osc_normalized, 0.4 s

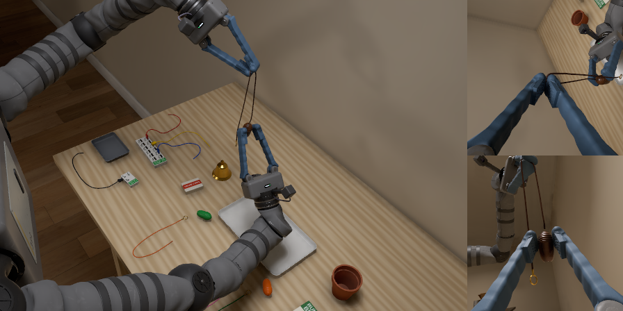R 624 110 1104, -3 65 76, 99 11 -5, 22. L 617 117 1288, 55 -58 -60, -48 36 -80, 0. Camera 231 -620 1830, 31 64 -70, 92 -39 5

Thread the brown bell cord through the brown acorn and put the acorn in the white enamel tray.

[0.000, 0.000, 0.019, 0.000, 0.000, 0.000, 0.98, 0.000, 0.000, 0.000, 0.000, 0.000, 0.000, 1.00]
